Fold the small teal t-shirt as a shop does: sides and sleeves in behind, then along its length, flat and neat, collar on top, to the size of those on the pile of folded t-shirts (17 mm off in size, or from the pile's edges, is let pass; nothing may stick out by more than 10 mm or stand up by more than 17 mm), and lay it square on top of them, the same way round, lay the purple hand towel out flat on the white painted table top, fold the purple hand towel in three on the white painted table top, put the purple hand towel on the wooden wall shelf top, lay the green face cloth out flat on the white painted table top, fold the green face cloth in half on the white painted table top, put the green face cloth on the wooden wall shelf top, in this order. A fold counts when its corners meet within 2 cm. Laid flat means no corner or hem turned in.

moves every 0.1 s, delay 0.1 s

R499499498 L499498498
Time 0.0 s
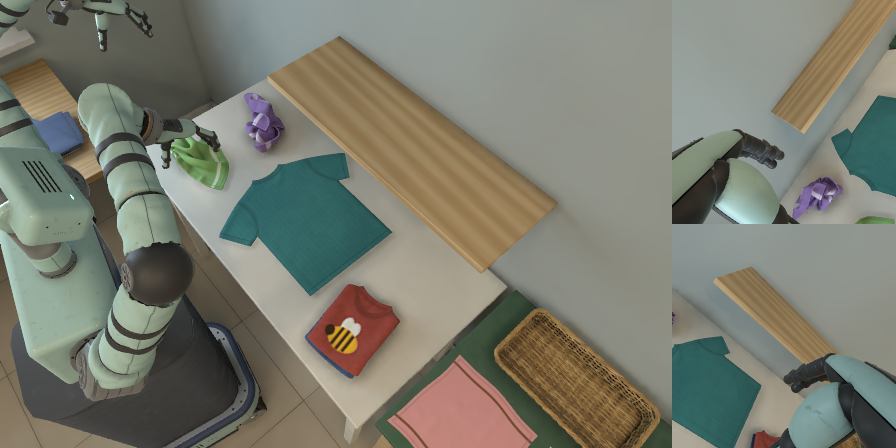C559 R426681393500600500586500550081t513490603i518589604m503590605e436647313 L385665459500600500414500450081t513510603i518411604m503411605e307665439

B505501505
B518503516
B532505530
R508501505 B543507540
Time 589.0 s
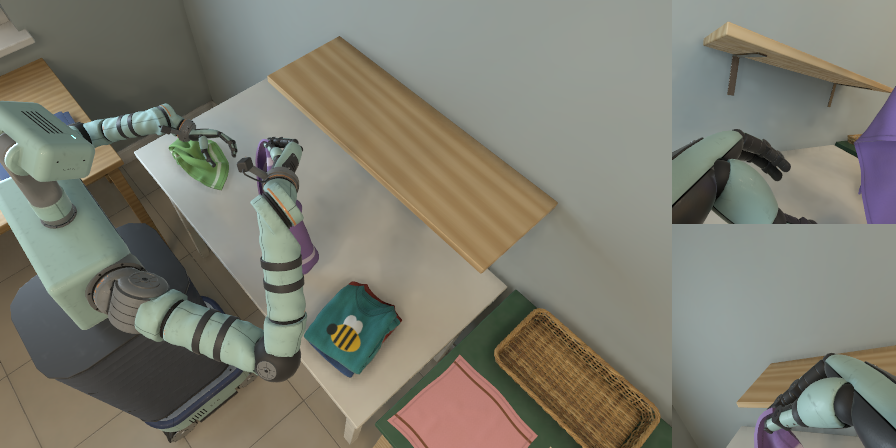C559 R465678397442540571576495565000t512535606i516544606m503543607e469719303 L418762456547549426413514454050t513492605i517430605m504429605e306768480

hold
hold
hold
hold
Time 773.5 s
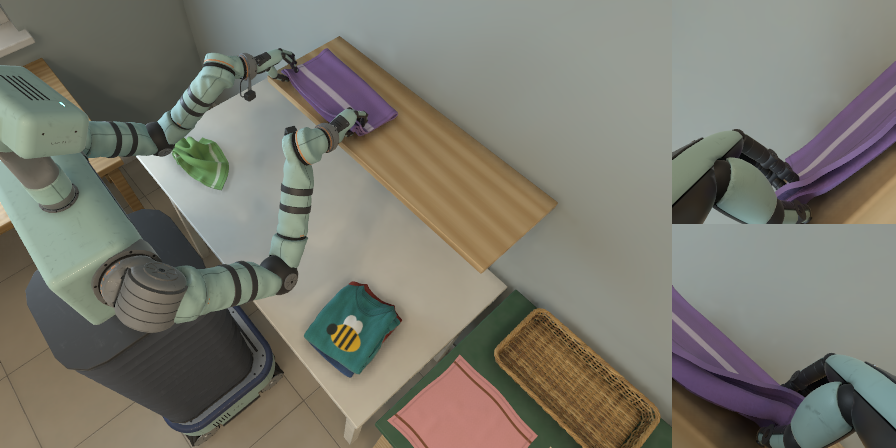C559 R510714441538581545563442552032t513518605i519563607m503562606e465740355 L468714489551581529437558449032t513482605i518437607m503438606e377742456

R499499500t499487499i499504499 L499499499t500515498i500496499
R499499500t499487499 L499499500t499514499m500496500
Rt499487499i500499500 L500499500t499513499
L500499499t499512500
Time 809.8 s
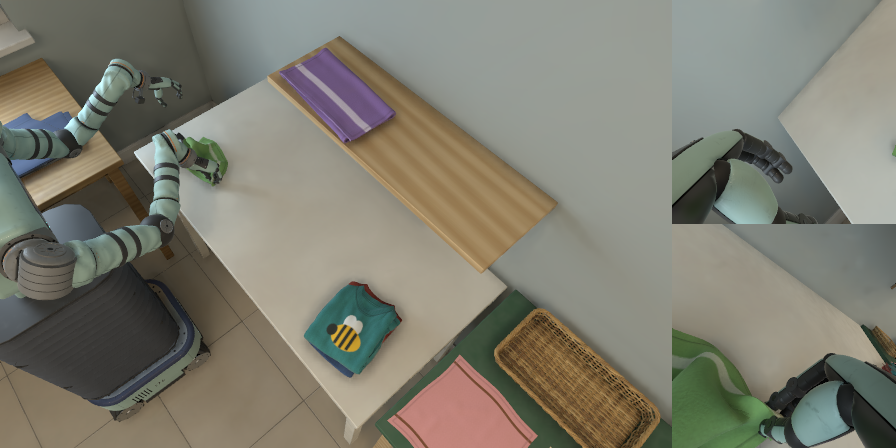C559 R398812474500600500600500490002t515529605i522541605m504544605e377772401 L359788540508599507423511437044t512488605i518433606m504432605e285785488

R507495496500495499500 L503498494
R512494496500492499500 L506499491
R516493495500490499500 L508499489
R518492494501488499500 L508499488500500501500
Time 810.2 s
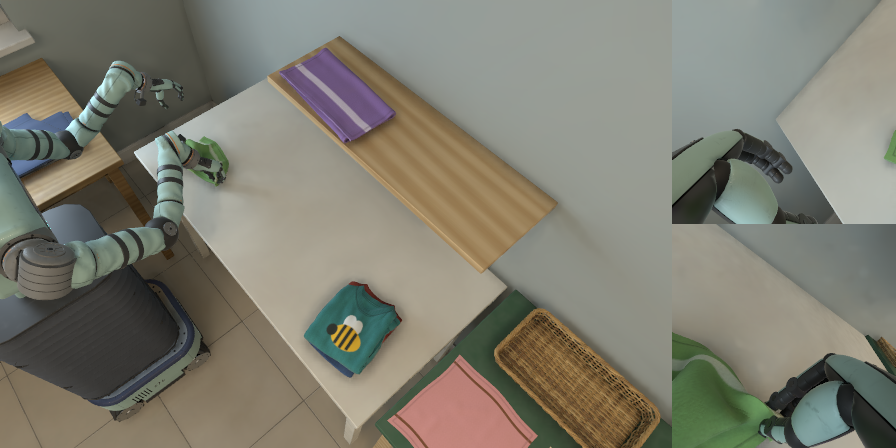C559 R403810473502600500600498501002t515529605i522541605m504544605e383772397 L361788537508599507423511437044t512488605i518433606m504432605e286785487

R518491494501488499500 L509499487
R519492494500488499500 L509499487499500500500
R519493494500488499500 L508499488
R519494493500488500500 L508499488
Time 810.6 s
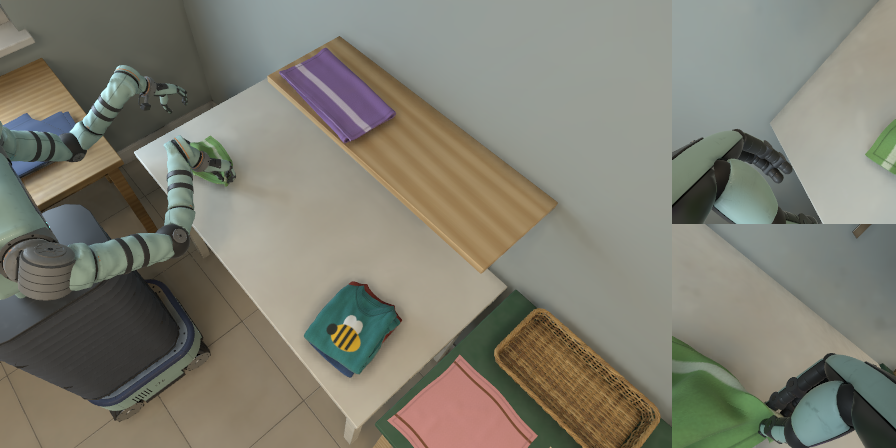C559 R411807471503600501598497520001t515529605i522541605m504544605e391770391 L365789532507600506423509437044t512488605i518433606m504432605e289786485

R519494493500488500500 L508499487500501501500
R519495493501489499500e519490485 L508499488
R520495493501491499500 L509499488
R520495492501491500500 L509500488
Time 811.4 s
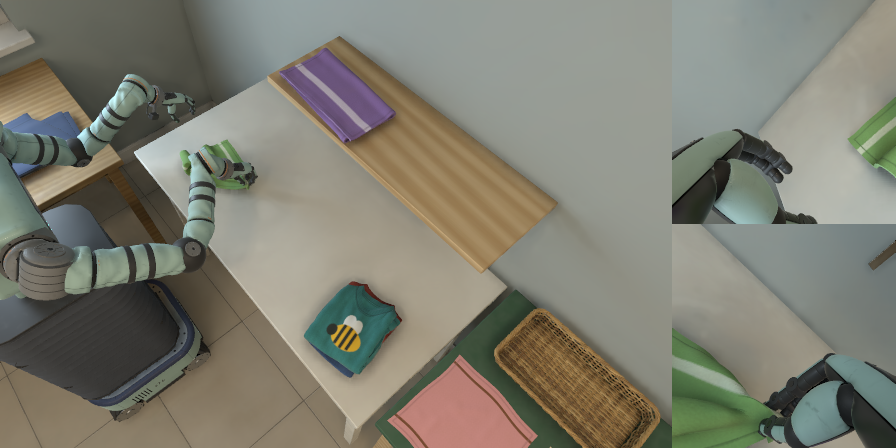C559 R429805466505600503587495548001t515529605i522541605m504544605e405763377 L373790523506600505423508437044t512488605i518433606m504432605e295787481

R520496492500491499500 L507500489
R519497492501491499500 L507500489500500501500
R518497492501492500500 L507499490
R514498493501494500500 L505499492
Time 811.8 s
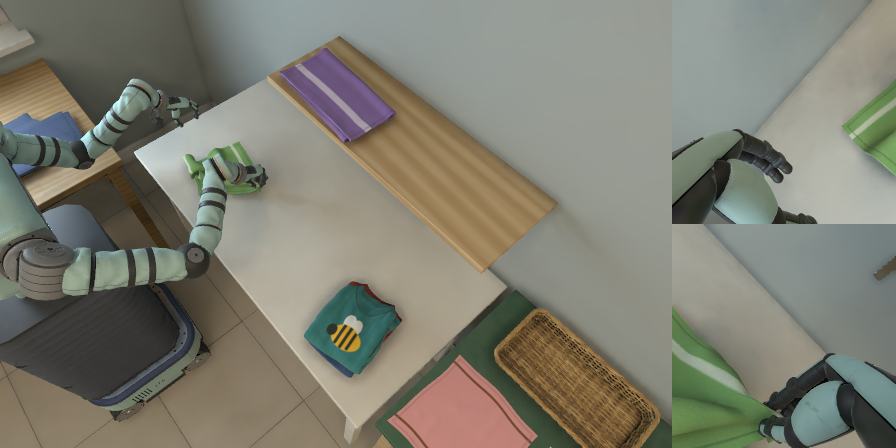C559 R438804463505600504580494560001t515529605i522541605m504544605e408760372 L376790518505600505423507437044t512488605i518433606m504432605e298787479

R510498495501495499500 L503499494
hold
L500498499
hold
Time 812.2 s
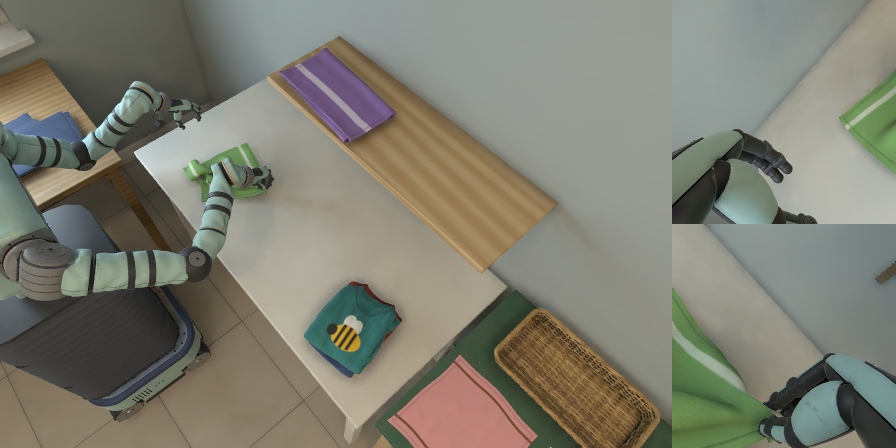C559 R441804462506600505577492563001t515529605i522541605m504544605e409760370 L378790517505600505423507437044t512488605i518433606m504432605e298787478

hold
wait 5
L505500498
L512501496500502500500
L518503494499504500500
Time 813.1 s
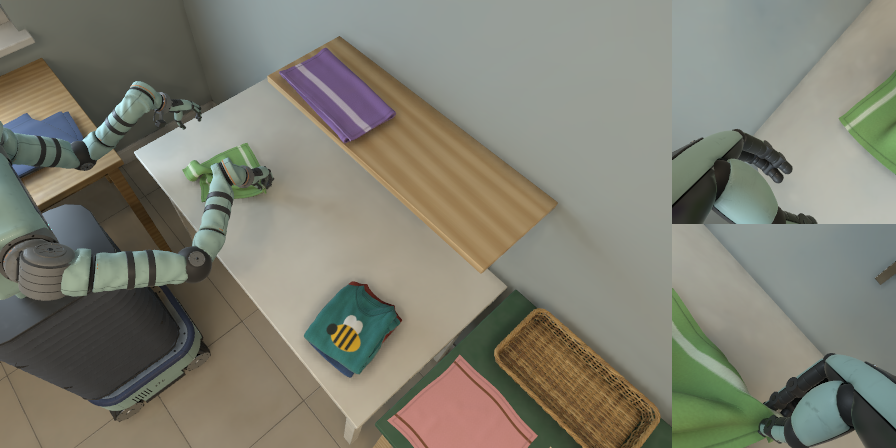C559 R441804462506600505577492563001t515529605i522541605m504544605e409760370 L379791517505600505422507438044t512488605i518433606m504432605e300786478

L523505494499504500500e510489508
L525506494500504500500e511487509
L525508494500505500500e510486509
L525510494500505500500e511487507
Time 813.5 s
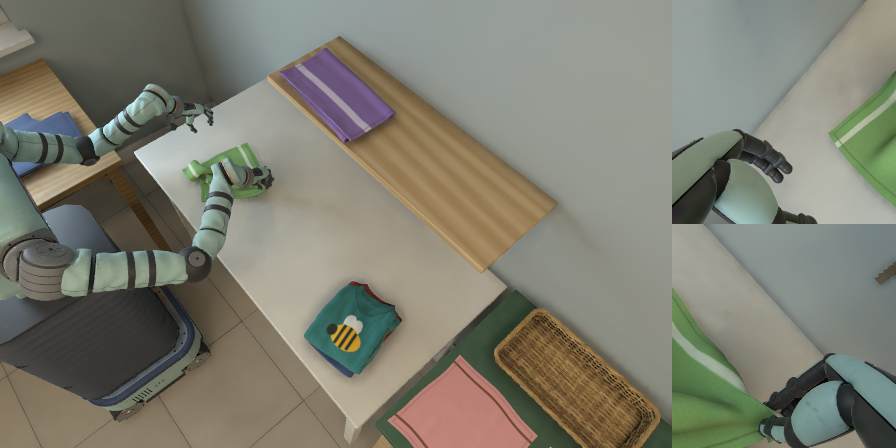C559 R441804462506600505577492563001t515529605i522541605m504544605e409760370 L390794514505600503418506443044t512488605i518433606m504432605e305781481

L524511495500505500500
L523511495500505499500
R499498500 L523512495499505499500
L522514495499504500500
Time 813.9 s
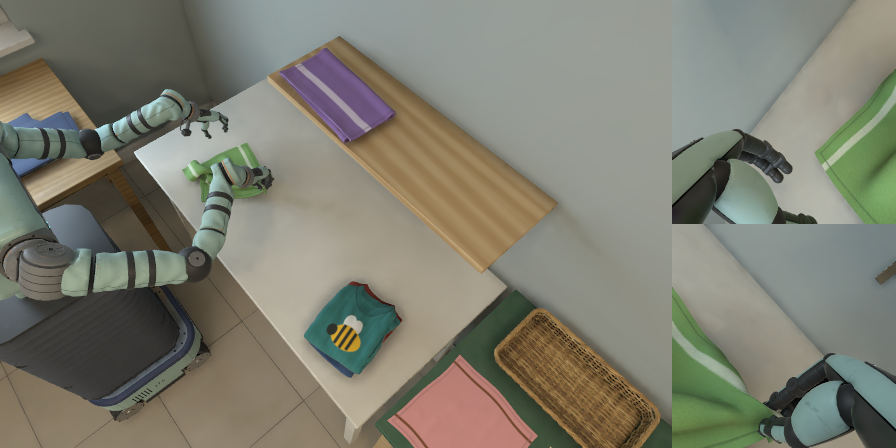C559 R441804462506600505577492563001t515529605i522541605m504544605e409760370 L401800512504600503414505449044t512488605i518433606m504432605e311776482

L521514495499503501500e517482502
L520515496499502501500e518479503
L517516498499501502500e520479499
L512513499499500502500
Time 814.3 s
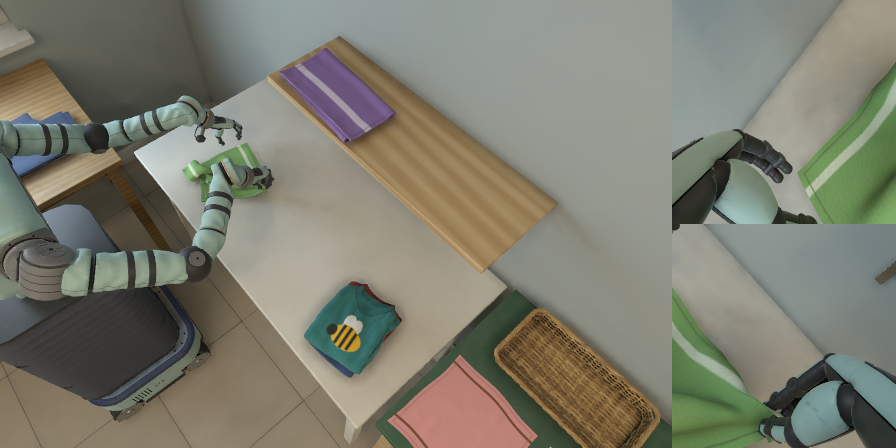C559 R441804462506600505577492563001t515529605i522541605m504544605e409760370 L411807511502600501412502452044t512489605i518433606m504432605e318768482

L508509499499500501500
L503504499
L499500499
hold
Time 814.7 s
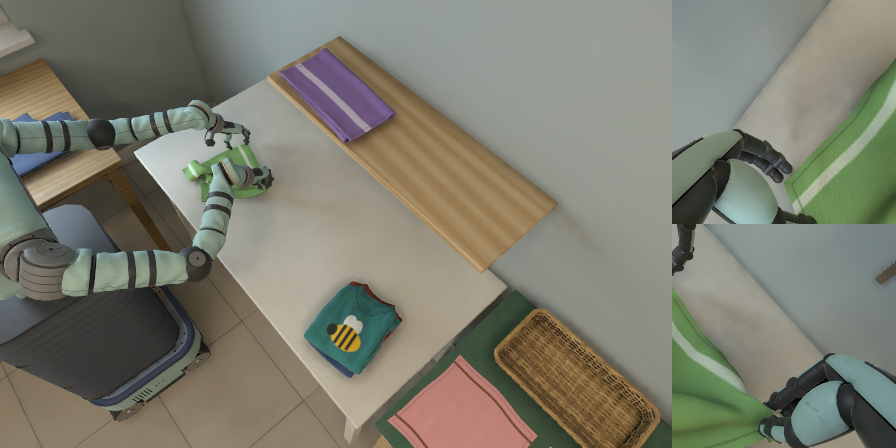C559 R441804462506600505577492563001t515529605i522541605m504544605e409760370 L414811511500600500412500452044t512488605i518433606m504432605e322765481

hold
hold
hold
L498498500
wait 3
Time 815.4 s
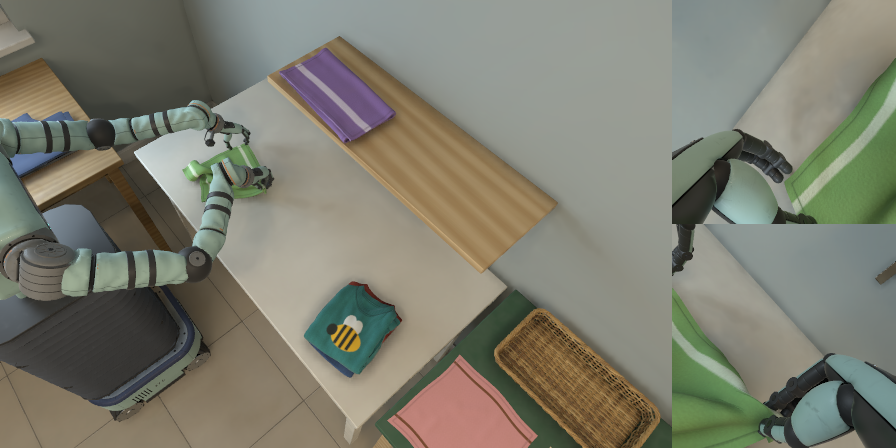C559 R441804462506600505577492563001t515529605i522541605m504544605e409760370 L414811511500600500412500452044t512488605i518433606m504432605e322765481

L498502499
L497505499
L497506500
L498506500
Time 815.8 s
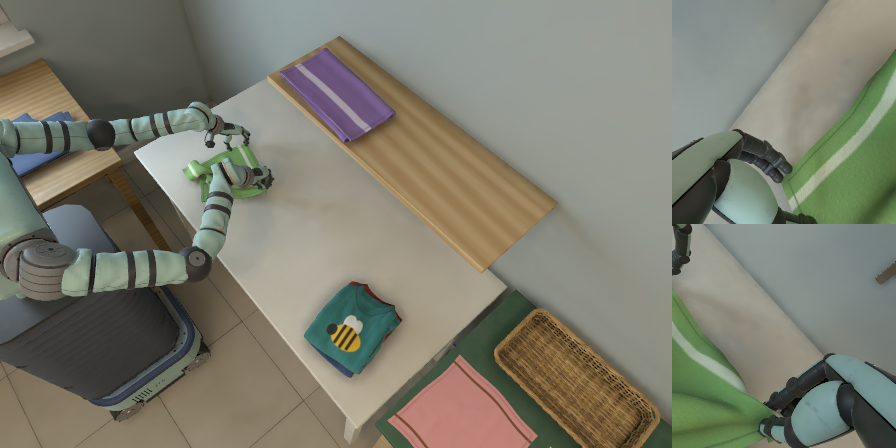C559 R441804462506600505577492563001t515529605i522541605m504544605e409760370 L414814511500600500412500452044t512488605i518433606m504432605e321766481

hold
hold
hold
L498499499
L498501499
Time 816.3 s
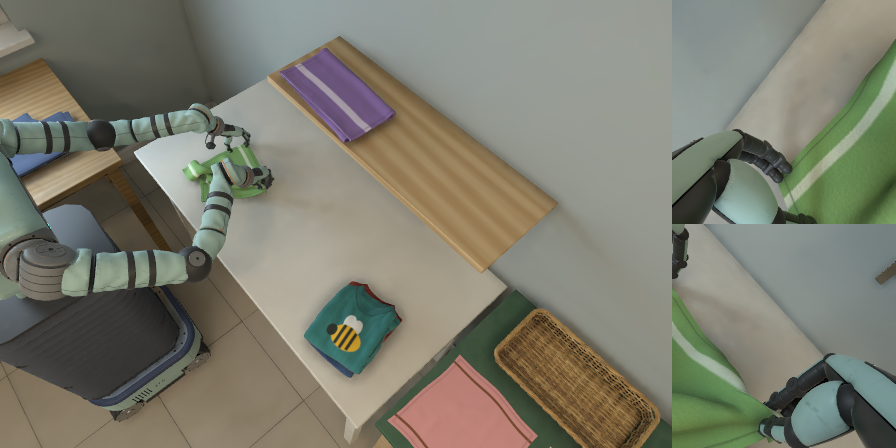C559 R441804462506600505577492563001t515529605i522541605m504544605e409760370 L414815511500600500412500452044t512488605i518433606m504432605e322766480

L498501499
L498501499
L498502499
L498502499i500500499
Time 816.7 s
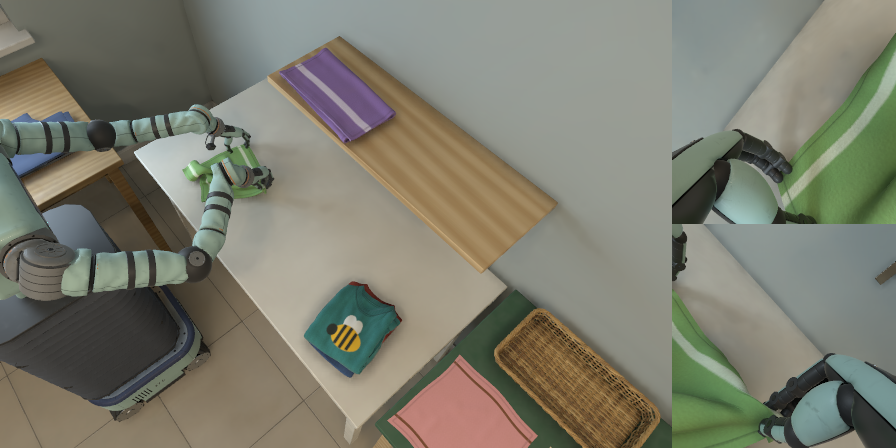C559 R441804462506600505577492563001t515529605i522541605m504544605e409760370 L414816511500600500412500452044t512489605i518433606m504432605e322766480

hold
Lt501501499m499500500
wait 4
L498502499t501495501i500505501m500505501
hold
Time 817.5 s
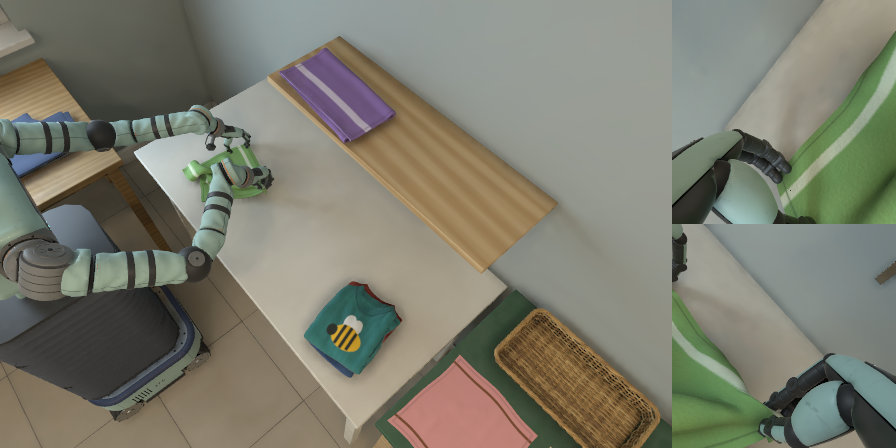C559 R441804462506600505577492563001t515529605i522541605m504544605e409760370 L414816511500600500412500452044t512489604i518433605m503433605e322766480

Lm500505500
L498502500t500495500i500506500m500506500
Li500506500m500506500
Lt500495500i500506500m500505500
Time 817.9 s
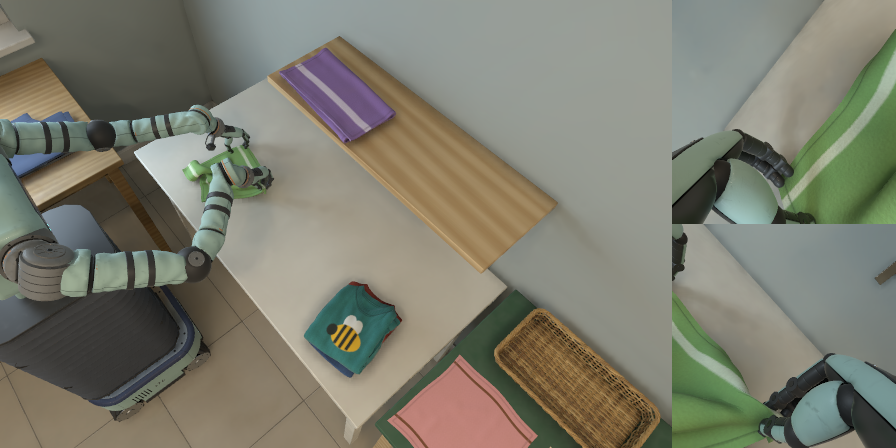C559 R441804462506600505577492563001t515529605i522541605m504544605e409760371 L414816511500600500412500452034t512486605i518439606m503440606e322765480

L498501499t500495500i500506500m500506500
Li500507500m500506500
L498502499t500495500i500507500m500506500
Lt500494500i500507500m500506500
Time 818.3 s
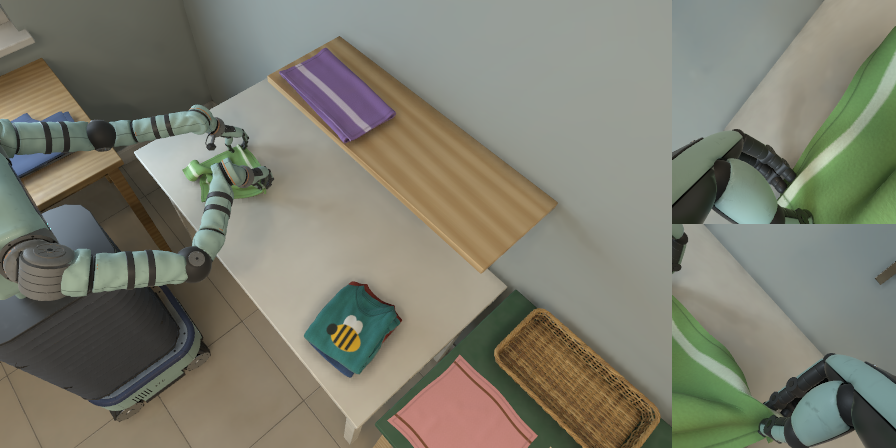C559 R441804462506600505577492563001t515529605i522541605m504544605e409760371 L414816511500600500412500452025t512483605i518445606m503446606e322765480

Li500507500m500506500
Lt501493500i500508500m500506500
Lt501493499i500508499m500506499
Lt501492500i500509499m500506500
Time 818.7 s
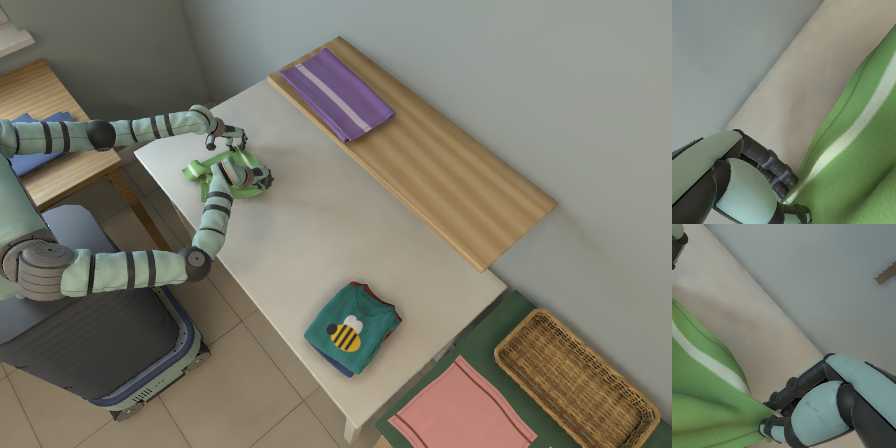C559 R441804462506600505577492563001t515529605i522541605m504544605e409760370 L414816511500600500412500452013t512478605i518453606m503453606e322765480

Li500508498m500506500
Lt500498499i500503499m500506499
L497502500m500507499
Lt501489498i500505499m501503499
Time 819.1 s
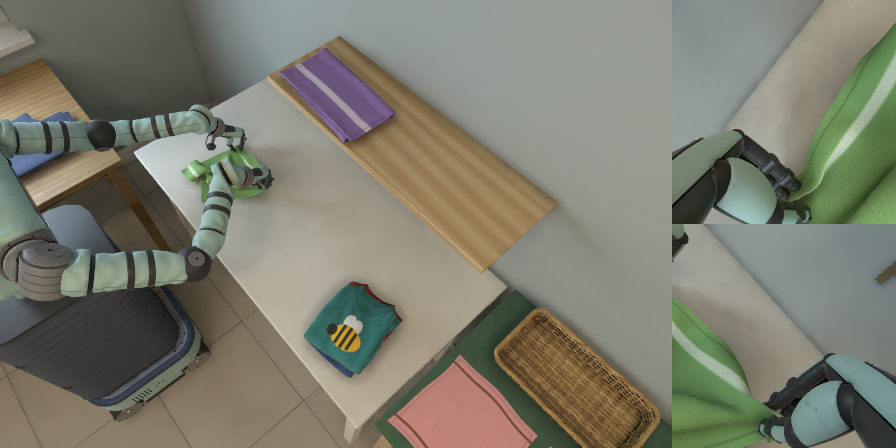C559 R441804462506600505577492563001t515529605i522541605m504544605e409760371 L414816511500600500412500452009t512478605i518456606m503457606e322765480

Lt501483496i499509497m501504497
Lt502477494i499512495m501505496
Lt501478493
hold
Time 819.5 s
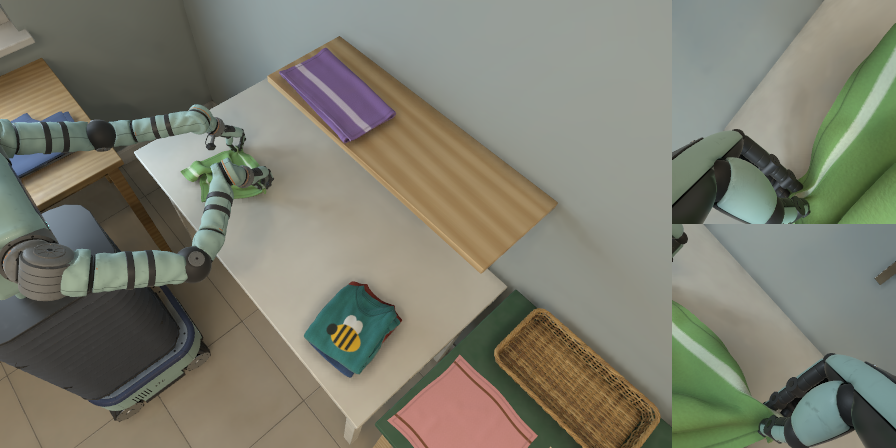C559 R441804462506600505577492563001t515529605i522541605m504544605e409760370 L414816511500600500412500452003t514473605i519459605m504457605e322765480

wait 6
Lm500506497
hold
hold
hold
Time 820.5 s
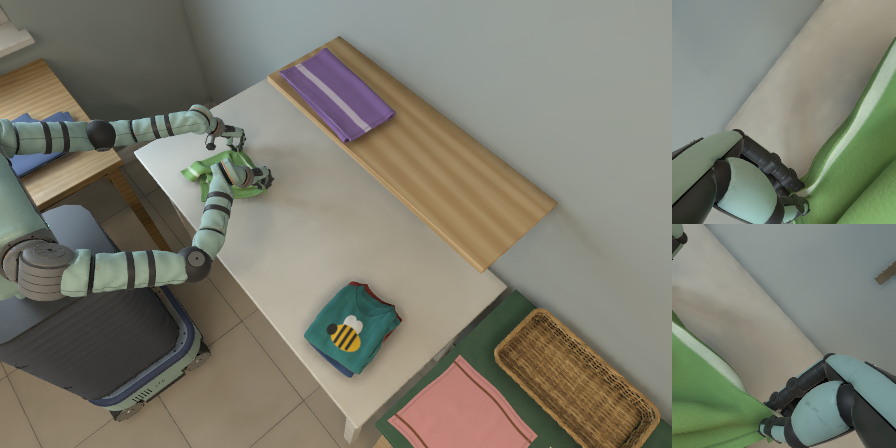C559 R441804462506600505577492563001t515529605i522541605m504544605e409760371 L414816511500600500412500452002t514473605i520459605m503457605e322765480

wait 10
R499497500499499500500 L498498500501500500500
R499496500 L497494499501499499500
R498494500500499500500 L497490499501498499500
R497492500500498500500 L496485499501497499500
R497491499500498500500 L495482498501497498500
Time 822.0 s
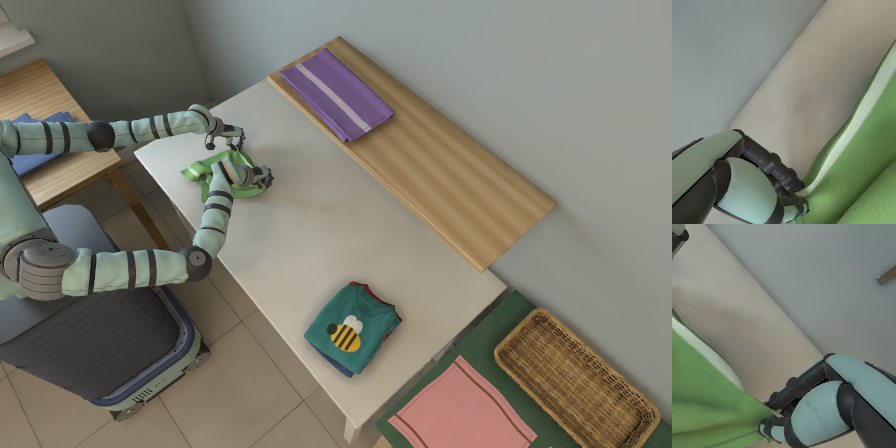C559 R441802462505600504576493564001t515529605i522541605m504544605e410759370 L413813511501600501413501451002t514473605i520459605m503457605e320767481

R497491498501498500500 L494483497500498497500
R497492499502499500500 L493484497500498497500
R496492499502499500500 L493484497500497498500e494502505
R496491498502498500500 L493484497500497498500
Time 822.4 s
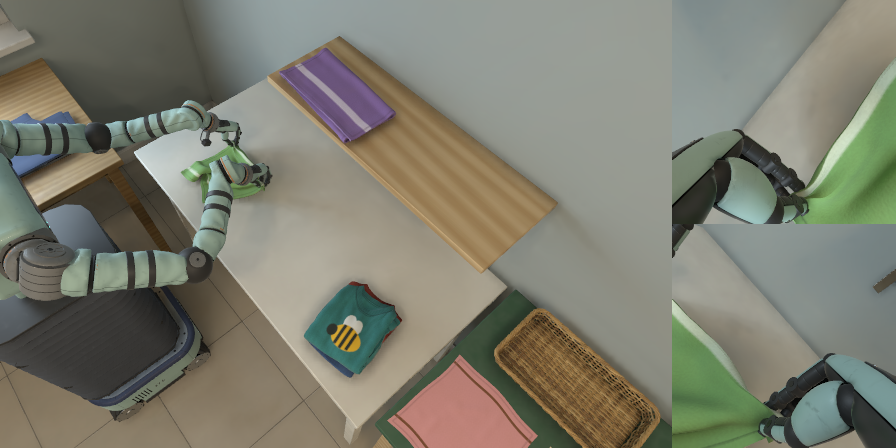C559 R440799462505600506575492566001t515529605i522541605m504544605e410758369 L411806510505600502415505447002t514473605i520459605m503457605e316770482

R496491498 L491484497500498498500
R496491498502499500500 L490485495500498498500
R495491498502499500500 L490485495500498497500
R495492498502498500500e503496497 L489486495500498497500
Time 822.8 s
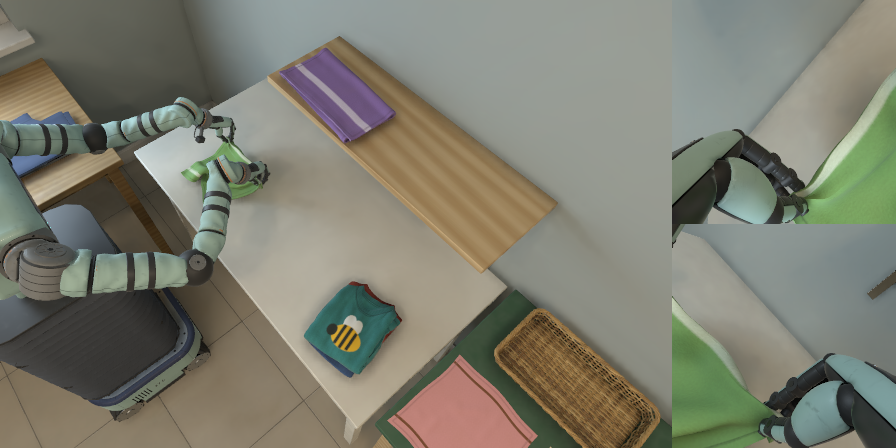C559 R439796461505599509574490567001t515529605i522541605m504544605e411758366 L408800508508600502418508444002t513472605i520459605m503457605e312774483

R495492498i494489495 L489487495500498498500
R496493498501499500500 L491490496500498499500
R497494499 L494492497
Ri500487494 L496496498
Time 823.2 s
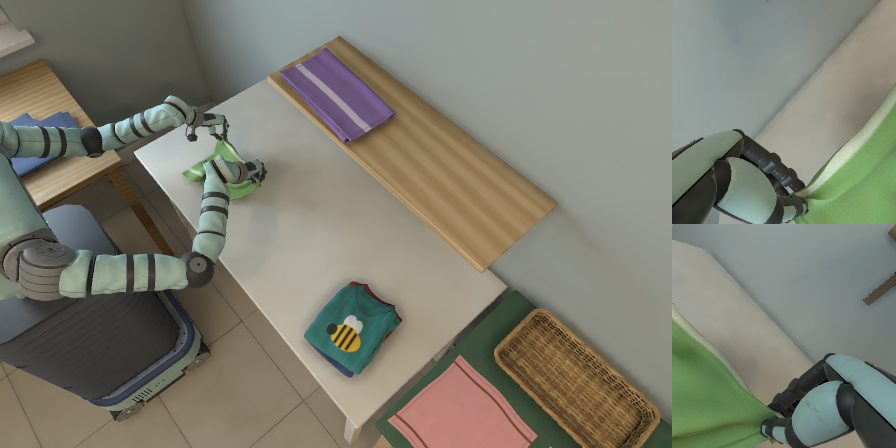C559 R437793460505599511572489568001t512530605i516543606m504544605e412756365 L404795507511599503419511442002t513472605i520459605m503457605e310776482

hold
hold
L499498500
hold
